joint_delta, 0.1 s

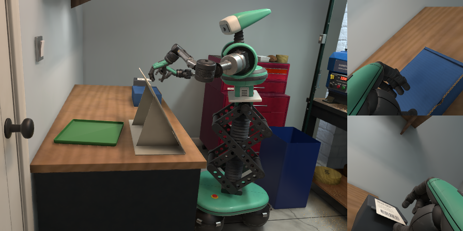R joints 3 56 -10 113 -35 -14 95, 584 -284 945, 78 22 -59, 60 3 80, 18, tips 15 24 124, 15 69 125, 6 44 74, -10 40 66, -22 39 59. L joints 81 59 -68 124 55 -76 66, 507 140 996, 6 -15 -99, -100 0 -6, 34, tips 15 -22 124, 21 -71 125, 4 -71 125, -12 -70 122, -28 -73 109. Torso joints 237. Base. Camera 170 1885 1303, 12 -95 -28, -99 -15 8

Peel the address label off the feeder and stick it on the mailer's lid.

R490277589426350644463499t500500500i500500500m500500500r500500500l500500500 L494526506466561570352496t500496500i500501500m500502500r500500500l500501500 B500500500
